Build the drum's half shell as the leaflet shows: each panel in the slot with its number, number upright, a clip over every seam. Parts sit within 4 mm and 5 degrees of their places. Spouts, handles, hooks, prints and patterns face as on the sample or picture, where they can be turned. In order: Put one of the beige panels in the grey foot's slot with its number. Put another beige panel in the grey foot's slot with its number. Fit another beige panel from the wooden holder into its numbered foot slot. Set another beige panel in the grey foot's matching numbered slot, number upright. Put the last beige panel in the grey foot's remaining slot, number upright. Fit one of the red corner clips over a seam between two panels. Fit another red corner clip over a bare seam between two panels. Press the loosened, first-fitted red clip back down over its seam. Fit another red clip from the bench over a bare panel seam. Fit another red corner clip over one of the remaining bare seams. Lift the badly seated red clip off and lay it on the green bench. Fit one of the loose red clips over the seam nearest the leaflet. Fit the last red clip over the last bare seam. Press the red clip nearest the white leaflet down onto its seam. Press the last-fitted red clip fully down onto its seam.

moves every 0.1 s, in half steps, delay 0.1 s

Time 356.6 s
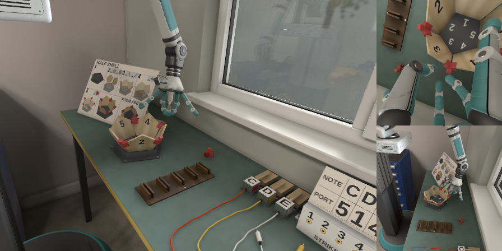C524 R487586475493596473495526596028t500478646i611465631m513518646r487518647l388464630e447438464

R611546444522496498500
R607548444522492493500
R602548445521488491500
R588544454519486490500
R567536466514488490500
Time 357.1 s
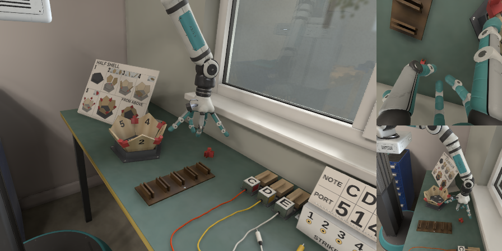C524 R517600460495600493491506599028t500478646i611465631m513518646r487518647l388464630e459458445

R540522479508492490500
R515508493
R500500500501498498500
hold
hold
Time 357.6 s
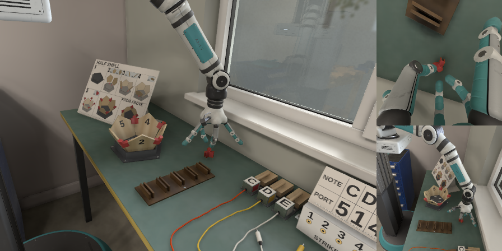C524 R528605455500600500484500599028t500478646i611465631m513518646r487518647l388464630e460468439

R497514501
R497532501500502500500
R498536499
R498528499
R498516499
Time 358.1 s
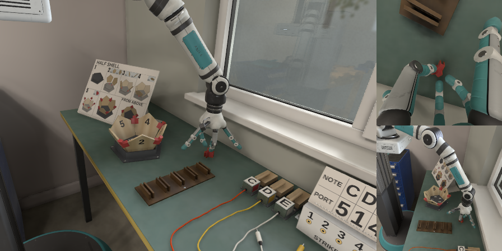C524 R528611455499600500485500599028t500478646i611465631m513518646r487518647l388464630e459475439

hold
hold
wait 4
R497496501
hold
hold
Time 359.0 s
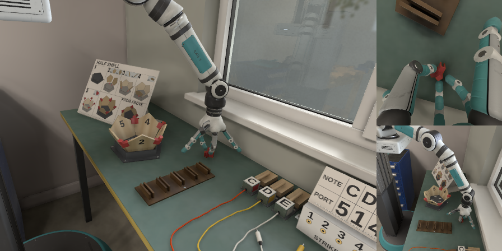C524 R528613456500600500485500599028t500478646i611465631m513518646r487518647l388464630e459477439

hold
Rt500503500i502499498m498498500r502497500l499500499
Rt500504500m498496500r503496500
Rt500504500m498496500r503496500
Rt500504500m497496500r503495500
Rt500504500i502499498m497496500r503495500
Rt500504500m497496500r503495500
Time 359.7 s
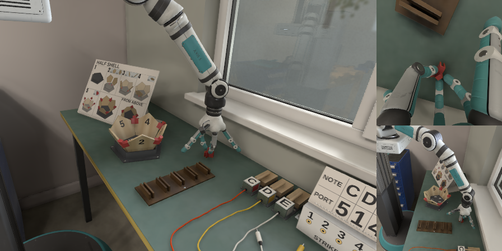C524 R528613456500600500485500599018t500482646i611464631m510514647r490514647l390464632e459477439

Rt500504500m497496500r504495499
Rt500505500m497496500r504495499
Rt500501499m499499499r501498499
Rt500511493i499500501m494491493r507491493l499500499
R496500499t500521485i496501503m488484487r512483486l502500501
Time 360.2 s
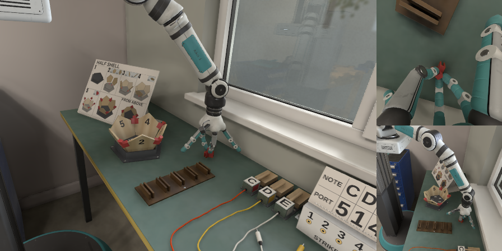C524 R528613456500600500485500599010t500486647i612463630m508510648r493510648l390464632e459477439

Rt500528479i493502506m485480482r516478481l505501504
R496480500501496498500i494502505l506502504
R491450501501488498500t500526481i494502505r514479482l504501503
R474432507502482501500i494502505l502501501
R451432518504480501500i494502504m486481484
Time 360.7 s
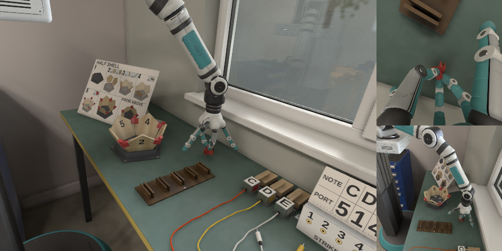C524 R527608456501600500481500598006t500488645i605466636m506509646r494509646l400467640e460470439

R433436524506480500500i495502503l499500499
R418436529508478497500
R407434531507478494500i495502503m487481484l497499498
R395436533505476491500i494502503r514478482
R387442532504474489500
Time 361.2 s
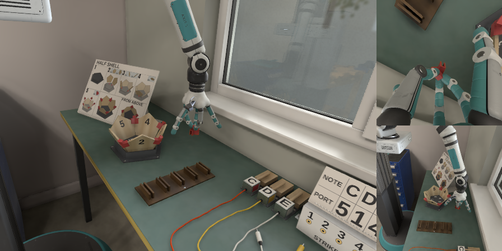C524 R508590463503600506462496592006t500488645i598468641m506509646r494509646l404469643e457440444

R381450532499470485500i495501502
R376458532496468481500i496501502
R375470531494468481500
R376480528493466480500
R376490523489462479500
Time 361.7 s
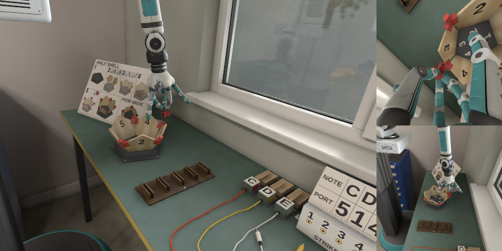C524 R477578473517598508437505577006t500488645i590471645m506509646r494509646l403468642e443417455

R373500514485460477500
R374510499481458476500
R375518485477456476500
R383526470476456478500
R396534458476456478500
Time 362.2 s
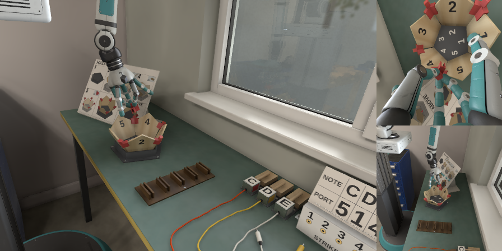C524 R442579475537593503416532545006t500488645i589471645m506509646r494509646l403468642e425419479

R412536449477460481500
R428536447479464483500
R451538454483470487500r513478481
R476540467488478491500
R492532482493486495500
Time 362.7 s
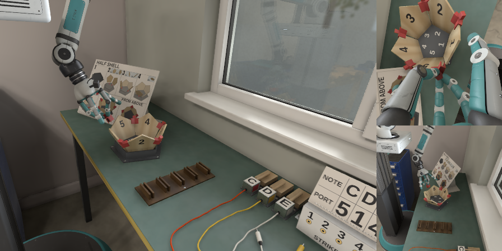C524 R421588463552585501415552504006t500488645i589471645m506509646r494509646l403468642e401442501

R498514493
R500502496
hold
hold
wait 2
R501500496
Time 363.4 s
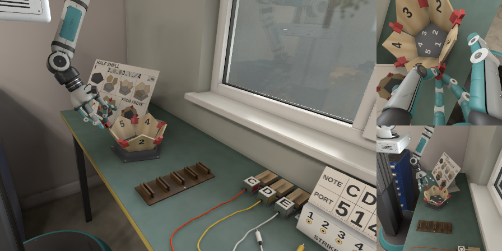C524 R420593460554584501416554497006t500488645i589471645m506509645r494508646l403468642e399449503

hold
hold
Rr512477482
hold
hold
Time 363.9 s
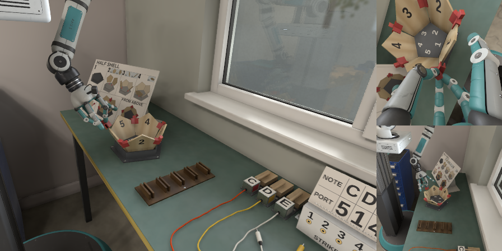C524 R420593460554584501416554498006t500488646i589471645m506509645r494508646l403468642e399449502

R502504501494502498500m488481484
R502508505490504498500
R500508504
R503506499
R505508498499500502500
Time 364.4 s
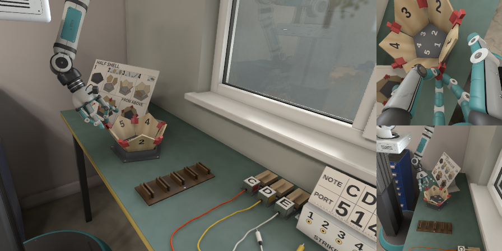C524 R420594461554584497416554497006t500488646i589471645m506509645r494508646l403468642e397449503

R504508500500498504500
R506508500502498505500
R508512501
R507512503501500503500m489481486
Rm486481484r515480482
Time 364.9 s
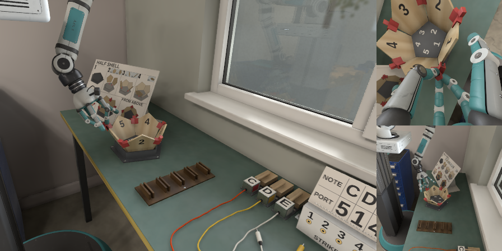C524 R421595461552585497415552496005t500488645i589471645m506508645r494508646l403468642e401449502

R508510501
hold
hold
R508514501503498503500
R511516500504498506500
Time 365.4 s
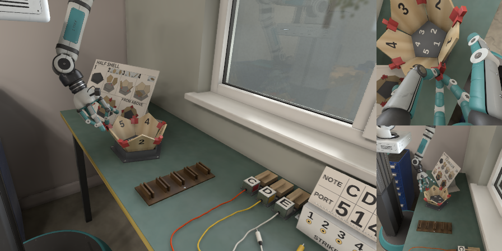C524 R421596461552586498414552496005t500488645i589471645m505509645r495509646l402468642e401449502

R513518501503498508500
R515520501503498508500
hold
hold
hold
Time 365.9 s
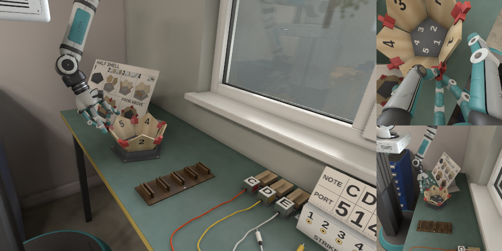C524 R422597461548588500412548496004t500488645i589471645m503508644r495509646l402468642e408449499

R506516500504498500500
R504518500506496500500
R506520500508494501500
R507522498507494503500
R507522498506496502500
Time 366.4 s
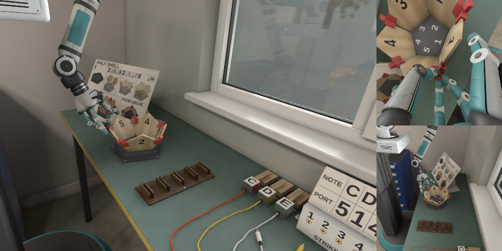C524 R422597461548587505413548496004t500487645i589471645m503507644r494508646l402468642e410451499

hold
hold
hold
R506522500503498503500
R506524500
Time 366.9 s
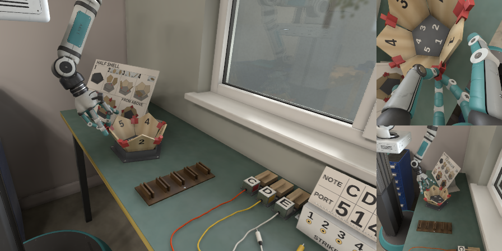C524 R422598461548587507413549496004t500487645i589471645m503507644r493507646l402468642e411452498

R507526498503498503500
R507526498505496504500
R507524498503498503500
hold
R504522500
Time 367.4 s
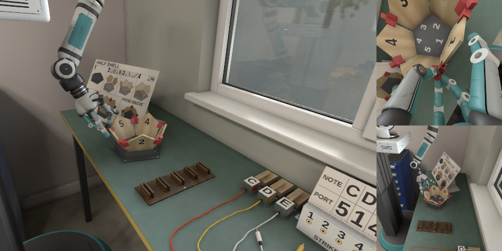C524 R422599461548587510413549496004t500486645i589471645m503507643r493507646l402468642e414454497

hold
hold
R504522500501498503500
R506524500
R506524500503498503500
R506526500
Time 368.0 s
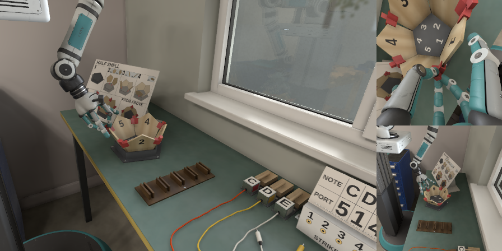C524 R422599461549587511413549496004t500486646i589471645m503507643r493507646l402468642e414455497

hold
hold
R504520501
R502514501
R503508499500498504500
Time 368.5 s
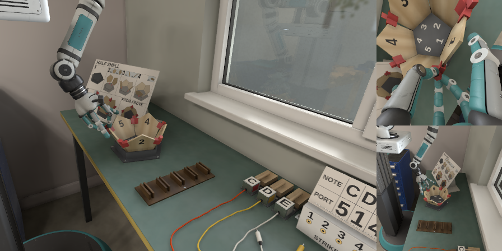C524 R423599461549587512413549496005t500486646i589471645m503507643r493507646l402468642e415456497

R503504497
R508500495503498503500
R512498492506498502500
R509500493
hold
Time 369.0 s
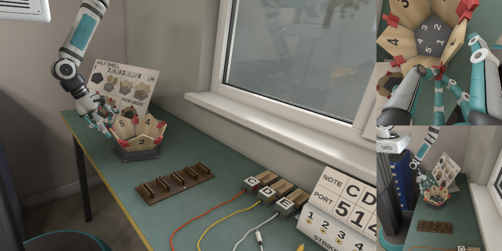C524 R424598460547587515412548495005t500487645i589471645m503508644r493508646l402468642e420455493

hold
R507508498
R511514498
R516518502
R518522503
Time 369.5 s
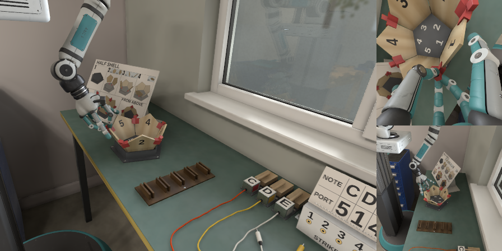C524 R424598460546587515412548495005t500487645i589471645m503508644r492508646l402468642e423455492

R518522503
hold
hold
R518522505501502498500
R516522508
R514522509501502498500
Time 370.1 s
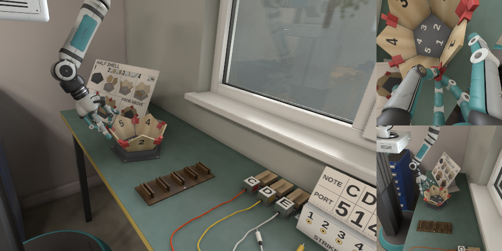C524 R424599460547587515412548495005t500488645i589471645m502508643r493508646l402468642e423456492

R515522510501500498500
R515522510501500498500
hold
hold
R512514507
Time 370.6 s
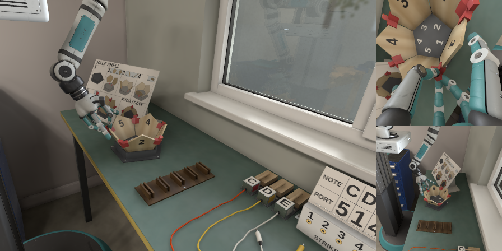C524 R424599460548586515413549495004t500487645i589471645m502508643r493508645l402468642e420457494

R509508505
R505502504
R504500501
R502500501
hold
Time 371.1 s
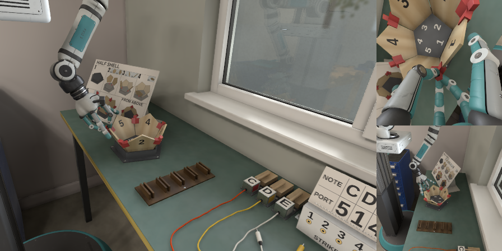C524 R424599460548587515413549495004t500488645i589471645m503509644r494508646l402468642e419456494

R502500501
hold
hold
R502500501496502499500
R503500503494506500500
R502500505492506499500
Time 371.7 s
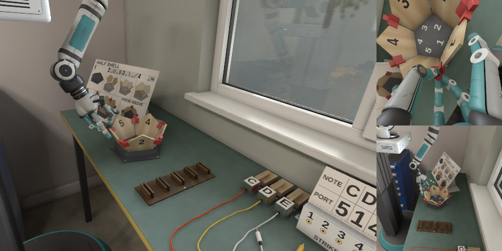C524 R424599460548587513413549495005t500488645i589471645m503509644r493508646l402468642e418456495

R502500505492506499500
hold
hold
Rr517480481
R503502499500500500500
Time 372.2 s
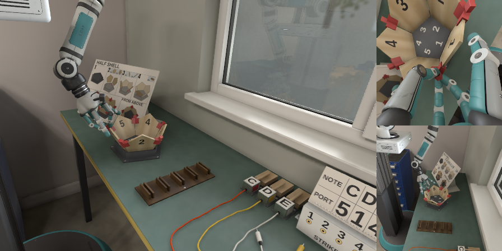C524 R424598461549587507413549496005t500487645i589471645m503509644r493508646l402468642e413453497

hold
Rt500520487m491485489r514485487
Rt500507496m497495497r505494496l499500500
Rt500499500m500501500r500501500
hold
Rm501500499r500500499
Rt500499500m501500500r501500499l501500501
Rt500496500i502500499m502502500r499502499l500500501
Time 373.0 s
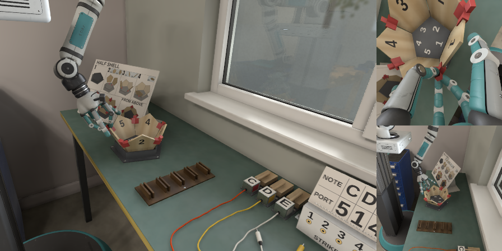C524 R424598461549587507413549496010t500486645i589471645m504511645r490510647l402468641e413453497

Rt500491501i509497495m507506501r497506500l495498496
Rt500489501i513496492m508507501r497507500l490497492
Rt500493501i513496492l492497494
Rt500499500i512496492m503502501l492497494
Rt500503500i509497493l490497491
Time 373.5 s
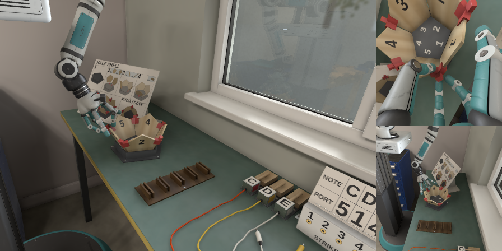C524 R424599461549587507413549496028t500475646i602467637m512518646r488517647l397466637e414453497

R499498497i508497494m501500501l493498494
Rl494498494
Ri504499497l496499496
R497496497l496499496
R488474498l498499498
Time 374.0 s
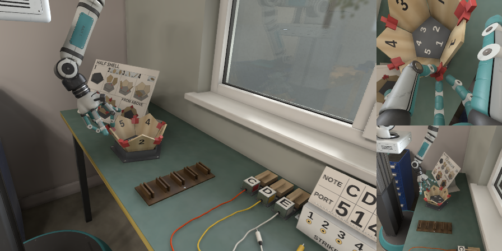C524 R424599461549587507413549496027t500478646i613463629m513518647r487517647l391465633e413453497

R482452497499504502500
R501446498498516510500
R526448499497526520500l496499496
R548446499498534527500
R556444498501536530500
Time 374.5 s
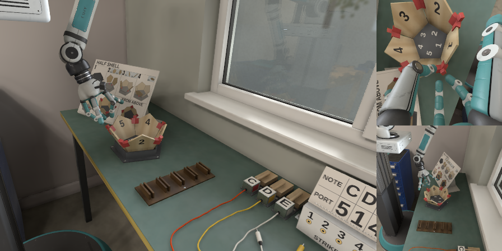C524 R425586461540592499409540508027t500478646i613463629m513518647r487517647l391465633e416436493

R552444498504530529500l498499498
R546450498505524526500
R535460498505518521500
R527470497505512515500l496499496
R515484499503506508500
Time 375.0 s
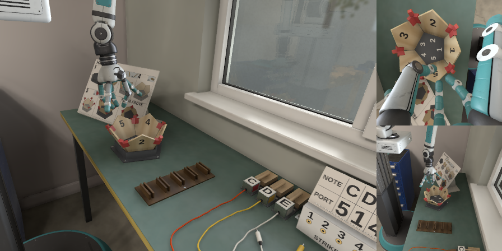C524 R437574461516599496407517531027t500478646i613463629m513518647r487517647l391464633e430411468

hold
hold
hold
hold
R500498496
R498500495
